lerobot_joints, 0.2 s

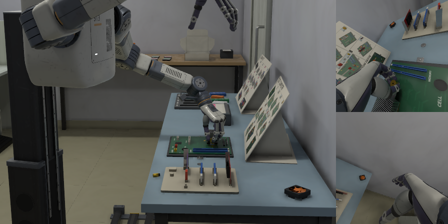R joints 112 18 -78 112 -100 102 -89, 451 17 1336, 0 0 -100, 100 0 0, 96, tips 15 -12 123, 21 106 124, 4 106 125, -13 107 122, -28 104 102. L joints -29 58 15 73 106 -50 -76, 340 586 849, 0 0 -100, -87 50 0, 11, tips 24 -34 124, 25 -60 125, 5 -59 125, -10 -43 56, -22 -42 50. Torso joints 844. Base. Camera 749 -1410 1431, -28 93 -23, 96 29 0
{"right_j1.pos": 112.3, "right_j2.pos": 18.1, "right_j3.pos": -78.0, "right_j4.pos": 111.8, "right_j5.pos": -100.5, "right_j6.pos": 101.8, "right_j7.pos": -88.9, "right_grip.pos": 100, "right_thumb_x.pos": 14.9, "right_thumb_y.pos": -12.0, "right_thumb_z.pos": 123.1, "right_index_x.pos": 21.1, "right_index_y.pos": 105.6, "right_index_z.pos": 124.2, "right_middle_x.pos": 3.9, "right_middle_y.pos": 106.3, "right_middle_z.pos": 125.3, "right_ring_x.pos": -12.6, "right_ring_y.pos": 106.7, "right_ring_z.pos": 121.6, "right_little_x.pos": -28.1, "right_little_y.pos": 104.4, "right_little_z.pos": 102.2, "left_j1.pos": -29.1, "left_j2.pos": 57.8, "left_j3.pos": 14.9, "left_j4.pos": 73.2, "left_j5.pos": 106.0, "left_j6.pos": -49.9, "left_j7.pos": -75.8, "left_grip.pos": 11, "left_thumb_x.pos": 23.6, "left_thumb_y.pos": -33.7, "left_thumb_z.pos": 124.1, "left_index_x.pos": 24.6, "left_index_y.pos": -60.0, "left_index_z.pos": 125.1, "left_middle_x.pos": 4.8, "left_middle_y.pos": -58.6, "left_middle_z.pos": 124.8, "left_ring_x.pos": -10.1, "left_ring_y.pos": -42.6, "left_ring_z.pos": 55.9, "left_little_x.pos": -21.8, "left_little_y.pos": -42.0, "left_little_z.pos": 50.4, "t1.pos": 844.5, "forward.pos": 0.0, "left.pos": 0.0, "turn_left.pos": 0.0}

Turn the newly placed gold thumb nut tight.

{"right_j1.pos": 112.3, "right_j2.pos": 18.1, "right_j3.pos": -78.1, "right_j4.pos": 111.8, "right_j5.pos": -100.5, "right_j6.pos": 101.8, "right_j7.pos": -88.9, "right_grip.pos": 100, "right_thumb_x.pos": 14.9, "right_thumb_y.pos": -12.0, "right_thumb_z.pos": 123.1, "right_index_x.pos": 21.1, "right_index_y.pos": 105.6, "right_index_z.pos": 124.3, "right_middle_x.pos": 3.9, "right_middle_y.pos": 106.3, "right_middle_z.pos": 125.3, "right_ring_x.pos": -12.6, "right_ring_y.pos": 106.7, "right_ring_z.pos": 121.6, "right_little_x.pos": -28.1, "right_little_y.pos": 104.3, "right_little_z.pos": 102.2, "left_j1.pos": -29.0, "left_j2.pos": 57.8, "left_j3.pos": 14.8, "left_j4.pos": 73.1, "left_j5.pos": 106.0, "left_j6.pos": -50.0, "left_j7.pos": -76.0, "left_grip.pos": 18, "left_thumb_x.pos": 22.5, "left_thumb_y.pos": -30.3, "left_thumb_z.pos": 123.5, "left_index_x.pos": 24.6, "left_index_y.pos": -64.1, "left_index_z.pos": 124.5, "left_middle_x.pos": 4.3, "left_middle_y.pos": -63.3, "left_middle_z.pos": 124.3, "left_ring_x.pos": -10.2, "left_ring_y.pos": -42.7, "left_ring_z.pos": 55.7, "left_little_x.pos": -21.4, "left_little_y.pos": -42.0, "left_little_z.pos": 50.4, "t1.pos": 844.5, "forward.pos": 0.0, "left.pos": 0.2, "turn_left.pos": 0.0}
